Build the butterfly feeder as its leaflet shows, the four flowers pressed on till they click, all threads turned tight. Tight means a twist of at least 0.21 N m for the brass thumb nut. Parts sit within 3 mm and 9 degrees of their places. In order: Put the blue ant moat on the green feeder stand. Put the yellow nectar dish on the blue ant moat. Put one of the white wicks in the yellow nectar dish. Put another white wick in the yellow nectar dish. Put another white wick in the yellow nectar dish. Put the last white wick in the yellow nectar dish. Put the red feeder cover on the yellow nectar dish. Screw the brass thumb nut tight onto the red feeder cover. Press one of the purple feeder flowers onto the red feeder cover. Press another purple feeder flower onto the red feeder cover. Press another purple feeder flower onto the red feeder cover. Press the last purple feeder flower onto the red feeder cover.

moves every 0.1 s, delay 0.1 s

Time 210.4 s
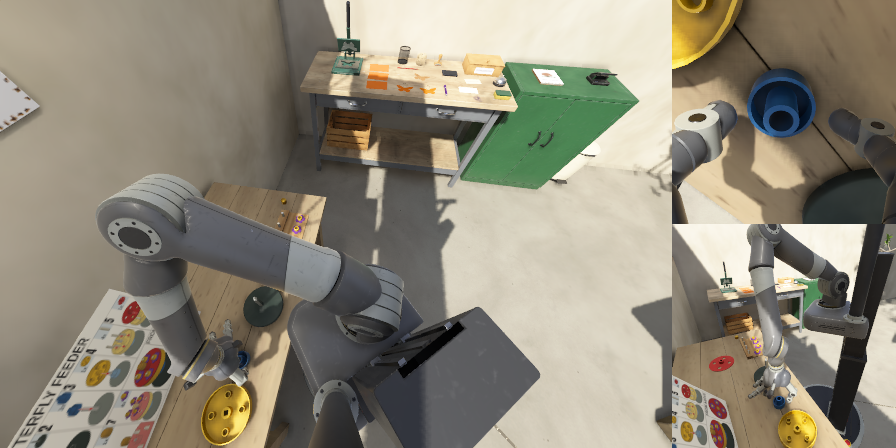C557 R416724255500600500435500576068t500453676i530622659m500544678r470625657e436567296

R500507500t500512500m500489500e497505496
Rt500503499m500495499r500499501e499501498
Rt500510497i500499500m500481495r500495505
Rt500519495i500496503m500469490r500493506
R500499500t500521494i500493505m500468489r500492507
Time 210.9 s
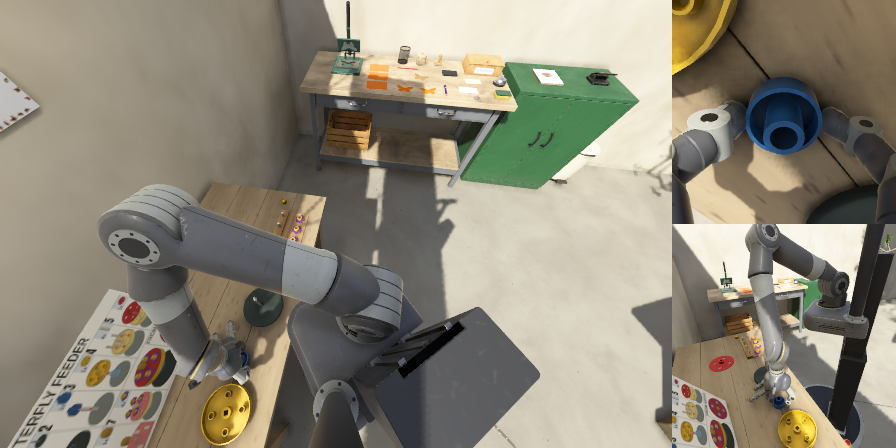C557 R416728255500600500435500576051t500461676i530620661m500535678r470624658e434570294

R501490501t500523494i500494504m500466489r500491507
R502479505i500497502r500493505
R504469515i500499500r500494504
R506464525m500466488r500495503
R507463531r500495503
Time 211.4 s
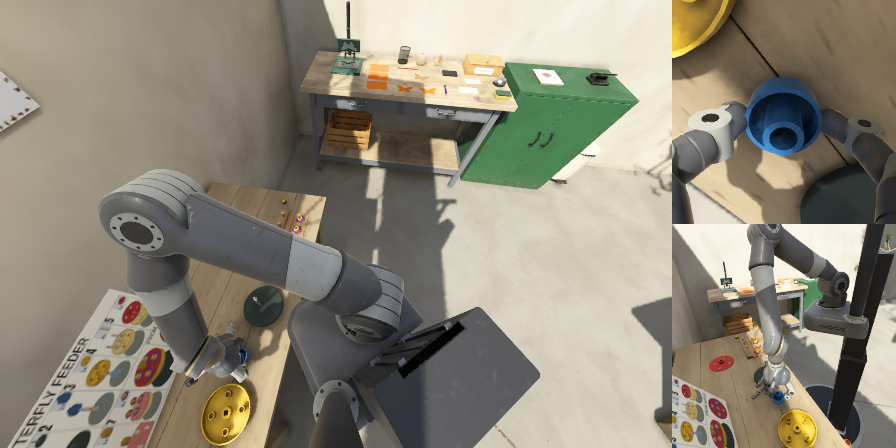C557 R417720258499600500435499576049t500462675i530606672m500534678r470610669e439563298

R509464534i500504497r500494503
R509465535r500494503
R509467536r500494503
R509469538r500494503
R510472540e541483526
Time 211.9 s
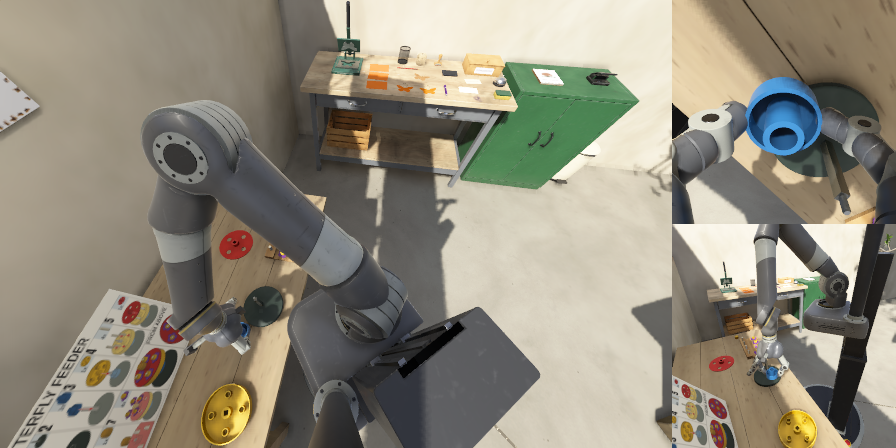C557 R421700277499600500435499576049t500463675i530602674m500534678r470602673e459546312

R511479542r500495502
R511487542
R508496534
R506504525
R503505513
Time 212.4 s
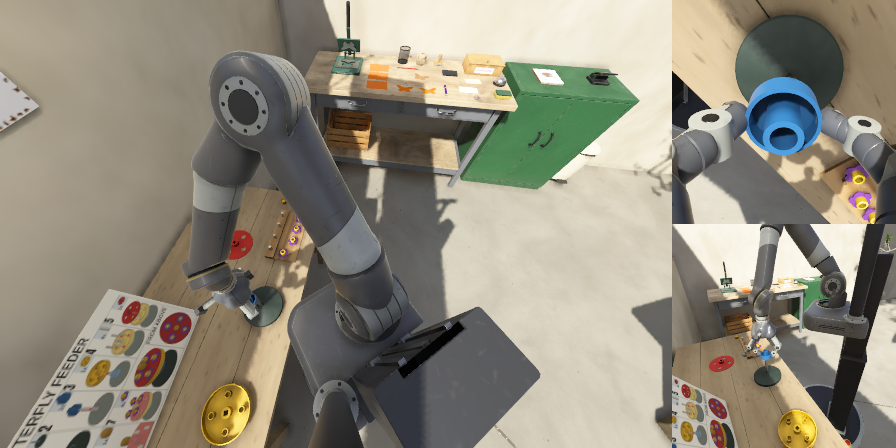C557 R427690298499600500435500576049t500463675i530602674m500534678r470595676e477539323

hold
hold
hold
R500509499
R500518499501500500500
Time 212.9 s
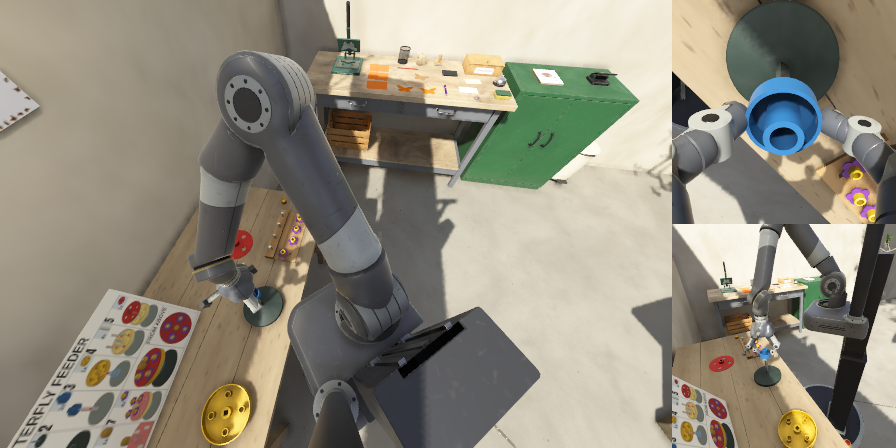C557 R427691301500600500435500576049t500463675i530602674m500534678r470595676e478540325

R500521499
R499521499
R500525500
R500531500e475520502
R500535500e472523500
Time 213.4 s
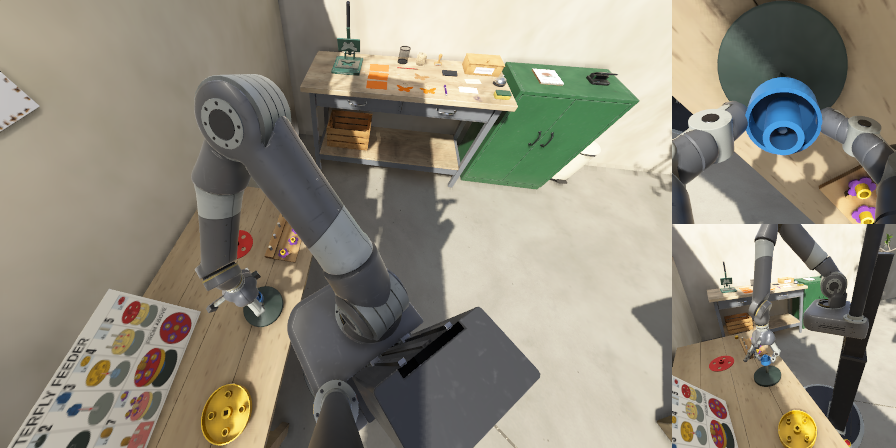C557 R427703301500600501435499576049t500463675i530602674m500534678r470595676e467547325

R500536500
R500528500
R501518500
R500508500
R500502500
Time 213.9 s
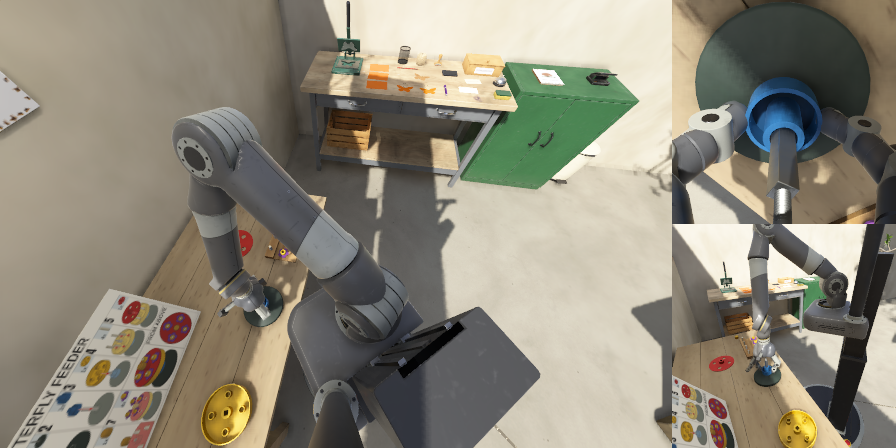C557 R428720301500600501435500576049t500463675i530602674m500534678r470595676e454558324

hold
hold
Rt500511498i500503498m500482496
Rt500501500i500501500m500499500
Rt500498500m500501500
Rt500497500m500502500
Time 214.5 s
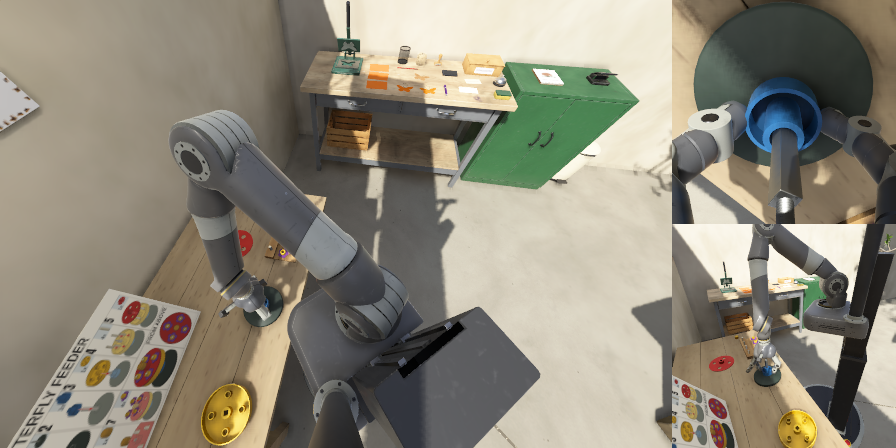C557 R427720301500600501435499576050t500462676i530601675m500535678r470595676e453558323

Rt500497500m500503500
Rt500495500i500507496m500505500r500508496
Ri500513491m500505500r500519490
Rt500497500i500511492r500520488
Rt500499500i500510493r500516489
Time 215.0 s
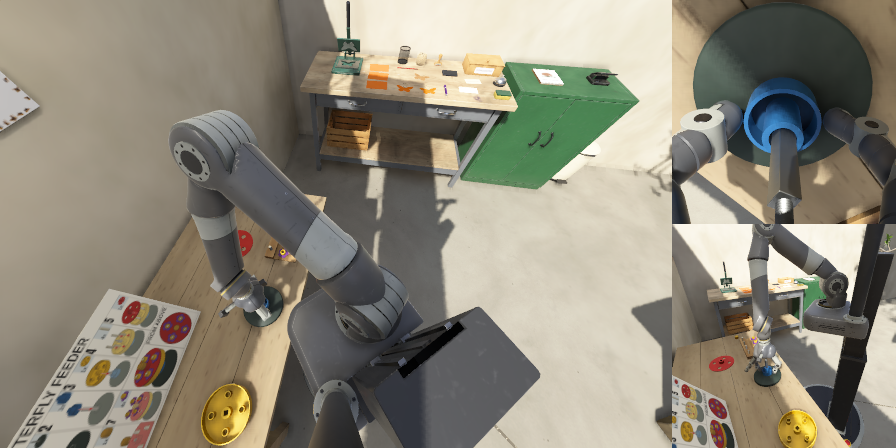C557 R427720301500600501435499576061t500456676i530610669m500541678r470608670e453558323

Ri500511491r500511492
R500493500i500510492r500509493
R500482500i500507494r500506495
R501470500
R501458500i500501499
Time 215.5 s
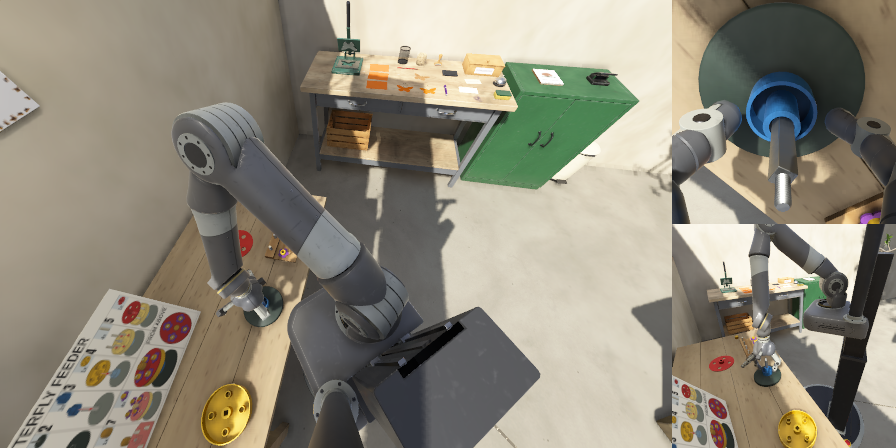C557 R427715301499600501435499576063t500456676i530624658m500542678r470624658e456555323

R500456499r500503498
R500464497i500502498
R498476487499498499500t500505500m500495500r500502498
R494488472499497499500i500502498e499496494
R492497459500496499500t500505500m500495500e485502487
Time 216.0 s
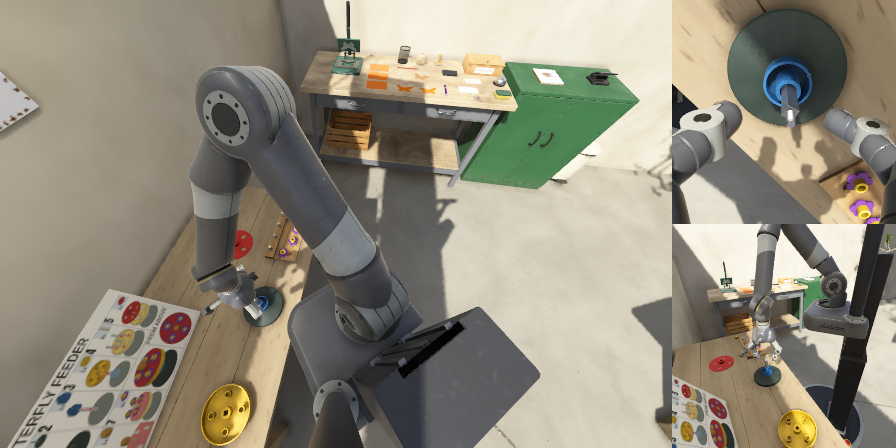C557 R427696297499600501434499575059t500457676i530623659m500540678r470625657e471542322

R491502452500496500500t500505500i500502498m500495500
R491505448499496500500t500505500m500495500
R491508449499496500500t500501500m500499500
R491509450500497500500t500506499i500501499m500491498r500497503
R491510450500497500500t500502500i500503497m500499500r500499500
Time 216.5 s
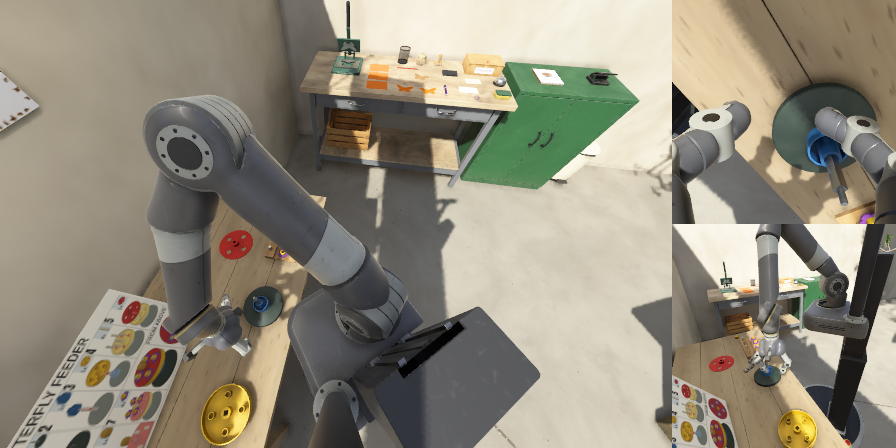C557 R422698270500600501428500570048t500463676i530622660m500534678r470625657e459545311

R492512450499496500500t500506499i500501499m500491498r500498502e473517475
R492513450499496500500t500500501i500504496m500502501r500501499e473519475
R491513451499496501500i500505496r500504496e476519471
R491514451500496501500r500503497e477520469
R492515451500496500500t500499500i500503497r500503497
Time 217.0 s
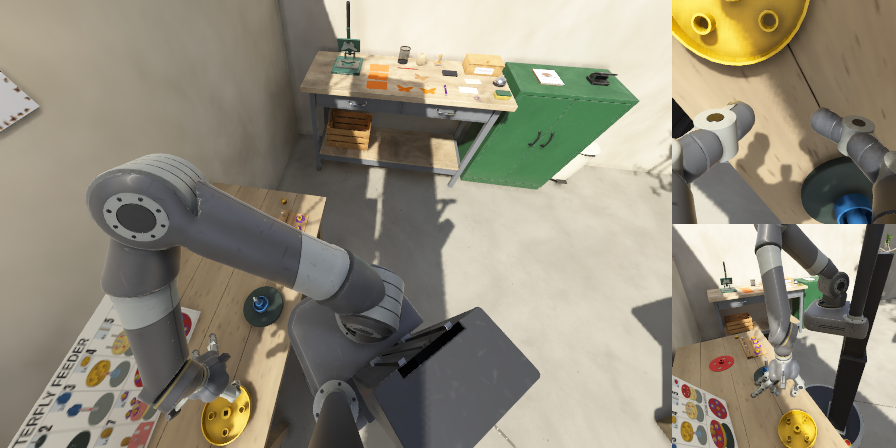C557 R417706242500600500424500564042t500466676i530623658m500531678r470622659e444555295

R491516452499497500500m500501500r500504496
R492514459499497501500
R495511470500496501500
R498507481r500503497
R499503493499499501500
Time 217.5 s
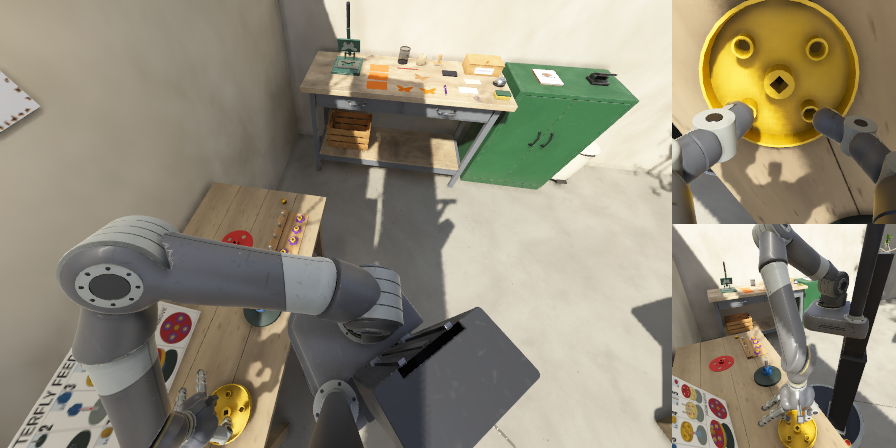C557 R413714220501600501419500559044t500465676i530625657m500532678r470622660e434567279

hold
R500499501
Rr500503497
hold
R500501500
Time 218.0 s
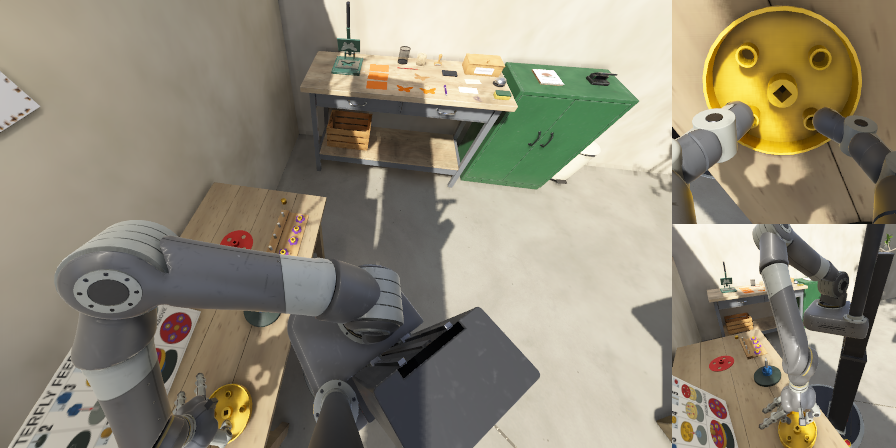C557 R413714219500600500419500559044t500465676i530625657m500532678r470620661e434568278

R501507500r500503497
R501515500
R500523500r500503497
R500526500t500505500m500496500r500506495
R501522500t500512500m500488500
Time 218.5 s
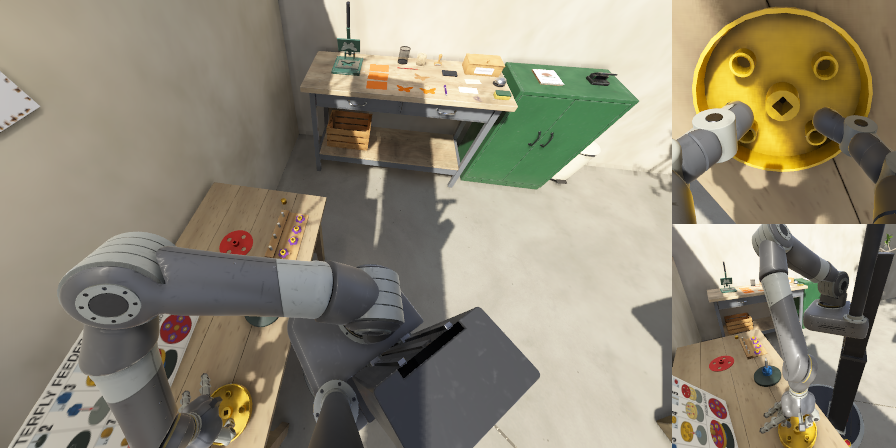C557 R413722219500600500419500559044t500465676i530625657m500532678r470619662e431572275

R500515500t500512500
R500508500t500503499m500497499r500503497
R501502500500500500500t500508497i500496504m500488496r500499501
Rt500515494i500493506m500476490r500495504
Rt500521492i500493506m500468486r500492506
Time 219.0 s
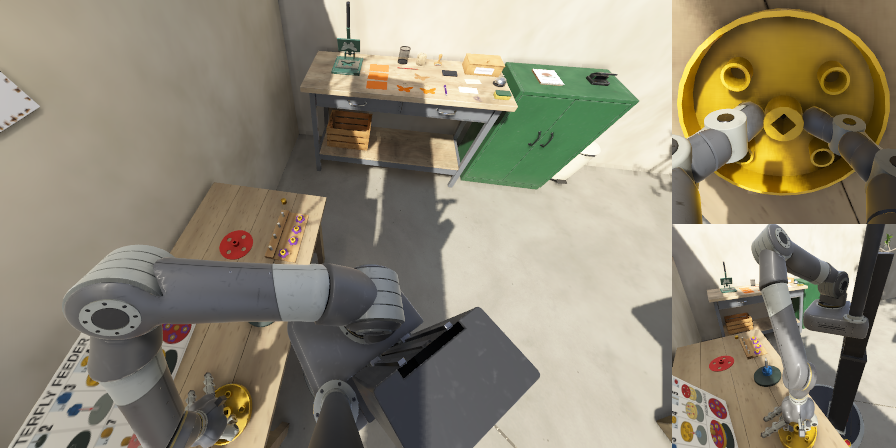C557 R413728219500600500419500559025t500474675i530623658m500523677r470622660e429577273

R500498501i500492506m500470486r500491507e500501504
R500490502t500521492i500492506m500470486r500492506
R501480506500499500500i500492506r500492505
R503474517i500492505r500492505
R506472530i500492505r500492505
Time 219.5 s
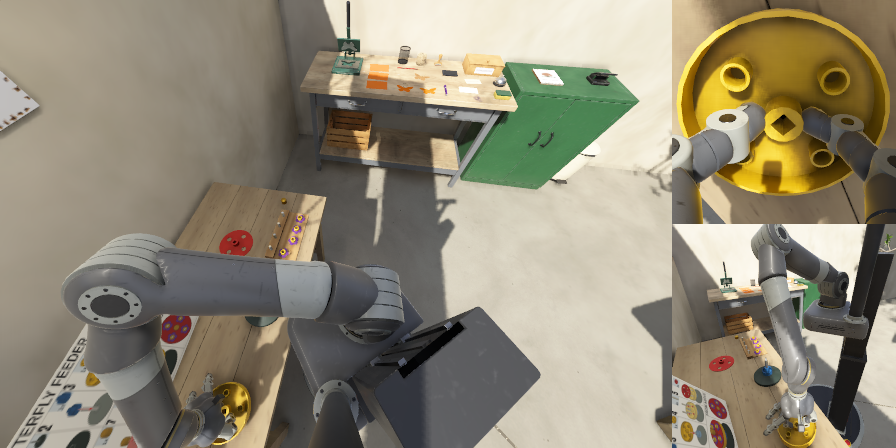C557 R414721221500600500419500558023t500475675i530611668m500522677r470609669e431574276

R507471537500499500500i500492505r500492505
R507471540i500492505r500493504
R507472542500499499500
R507473542
R508474542e526477534
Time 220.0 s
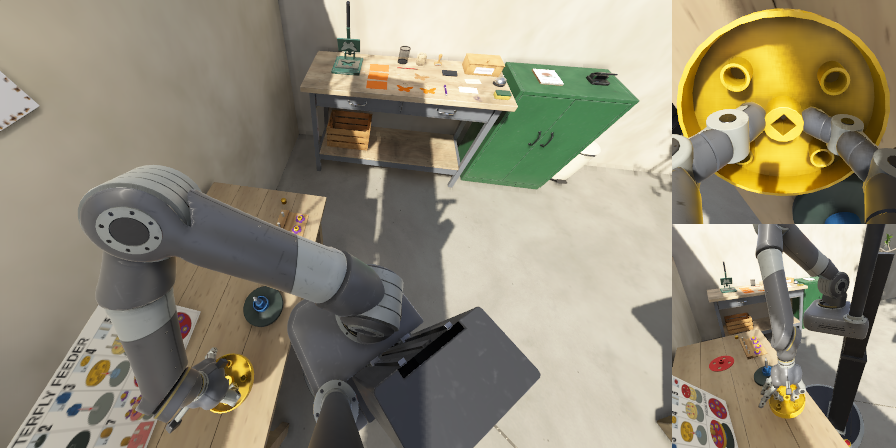C557 R417705242500600500418500557023t500475675i530600675m500522677r470600675e442557292

R508475542500499499500r500498501e529479533
R507476543e532480530
R508476544e534481528
R508478545501499500500e534482526
R508481546
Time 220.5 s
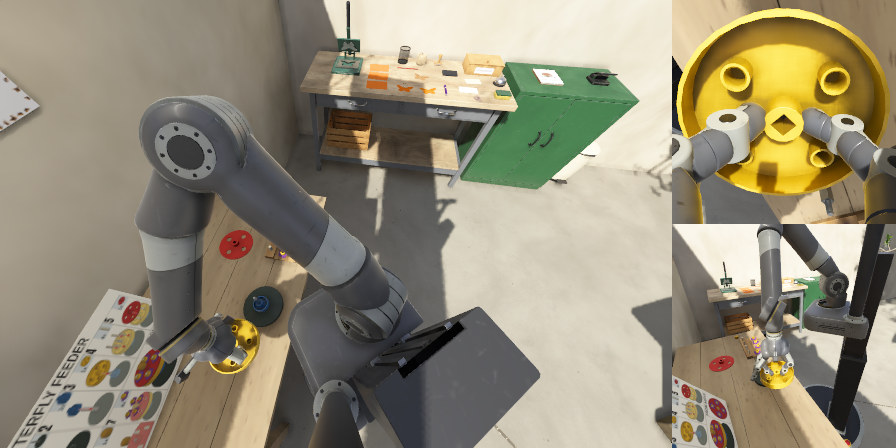C557 R421692266500600500417500556023t500475675i530599675m500522677r470598675e459544309

R508485547
R508491547500499499500
R508500547
R507508544
R506512534500499500500
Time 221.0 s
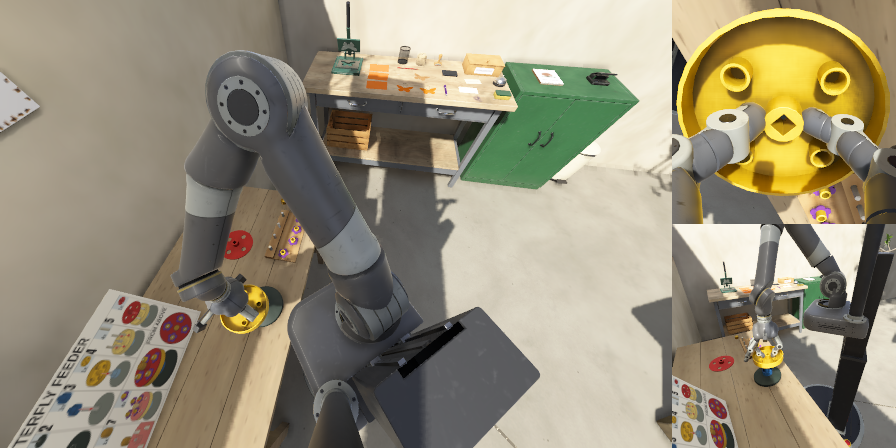C557 R426688293500600499416500554023t500475675i530599675m500522677r470598675e476539321

R504512523
R502507511
hold
hold
R500509499501498500500e492507502
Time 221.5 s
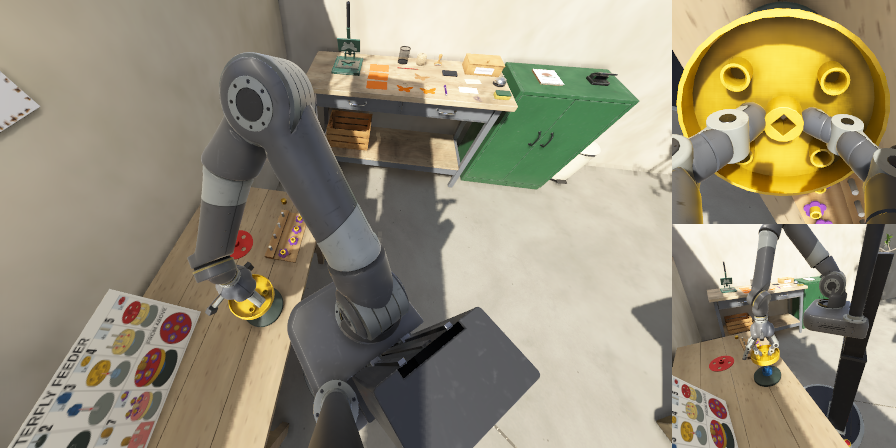C557 R427692301500600499416500553023t500475675i530599675m500522677r470598675e478541327

R500518499501496499500
R500518499
R500515500
R501518499
R500523500
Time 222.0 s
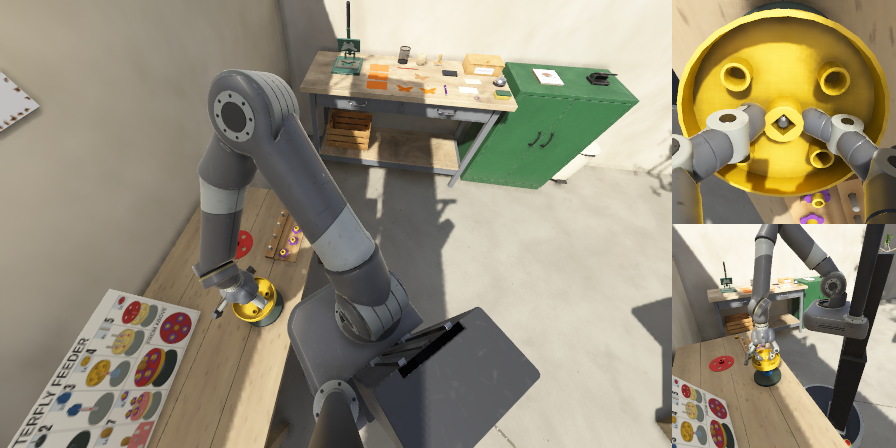C557 R427700301501600500414501551023t500475675i530599675m500522677r470598675e471546328

R500523500
R500519500
R500510500
hold
hold
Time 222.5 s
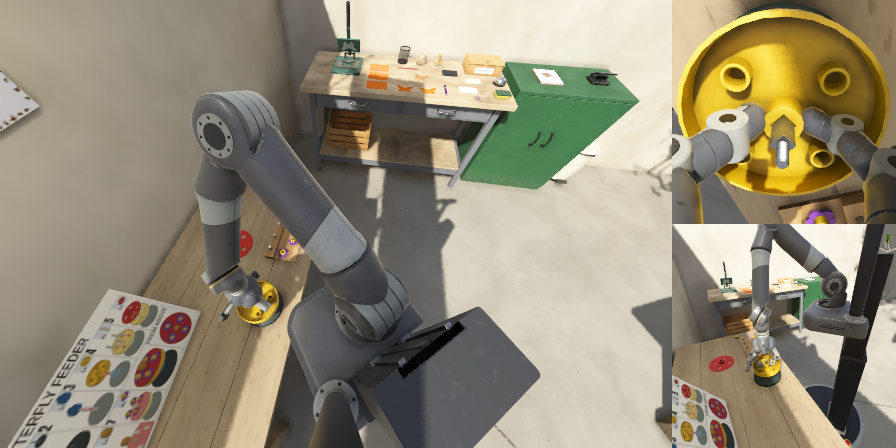C557 R427710301501600500414501550023t500475675i530599675m500522677r470598675e462553328

hold
R500500500t500511497m500484495
Rt500501500m500499500
Rt500498500m500501500
Rt500497500m500502500
Rt500496500m500503500
Rt500495500i500507496m500506500r500508496
Rt500494500i500514491r500516491
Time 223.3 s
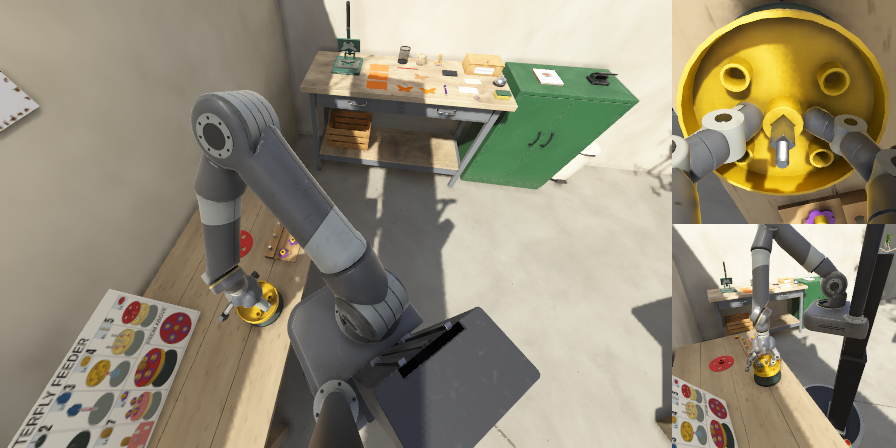C557 R427710301501600500414500550030t500472675i530599675m500525678r470598675e462553328

Rt500494500i500514491r500516490
Rt500495500i500514490r500511492
Ri500513490m500502501r500505496
R501494500t500497501i500510492r500506495
R500484500t500500501i500507494r500513489
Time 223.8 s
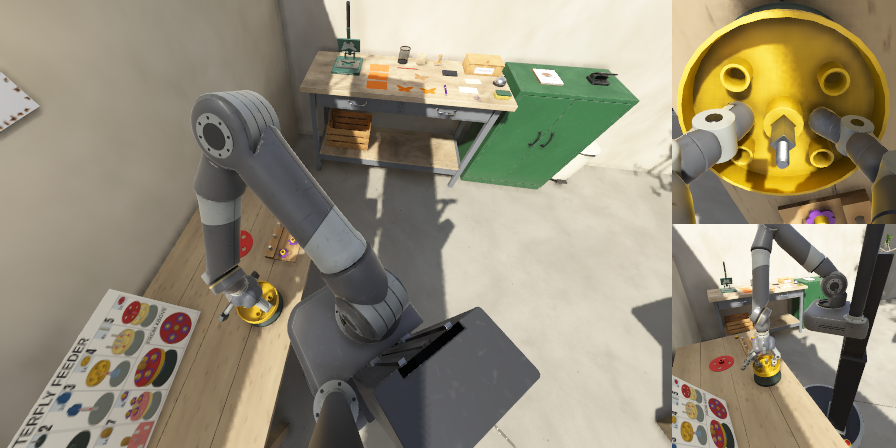C557 R427710301501600500414501550041t500465675i530620661m500530678r470612667e462553328

R502478503500499500500t500505499i500501499m500491498r500511491
R505478509500498500500t500515496i500496503m500479493r500506495
R509483520500498500500t500505500i500501499m500495500r500506494
R512490534500498500500t500503501m500501502e529494518
R513497544499497500500t500501502
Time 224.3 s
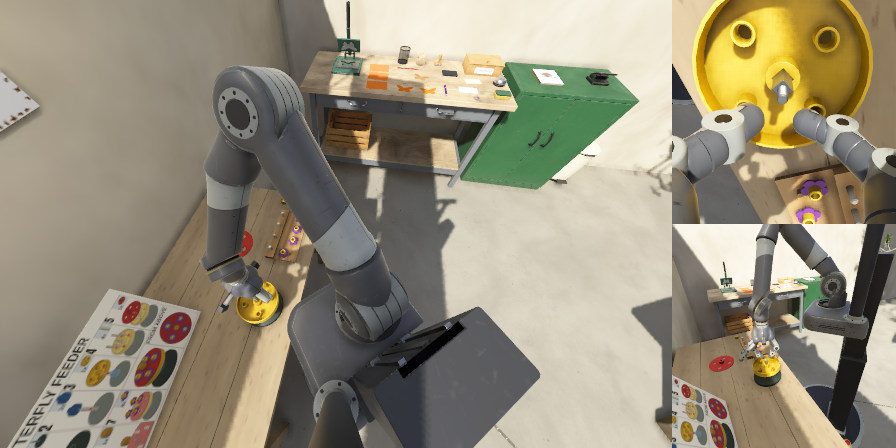C557 R430699308500600501412500548023t500473675i530622659m500519676r470619662e473545329

R511503549499497500500t500501501m500501501r500505495
R507506550500497500500t500508498i500497503m500487496r500503497
R503508549501497500500t500502500i500501500m500500501r500505495
R498510549501497500500m500503501r500503497
R494512549500497500500r500506494
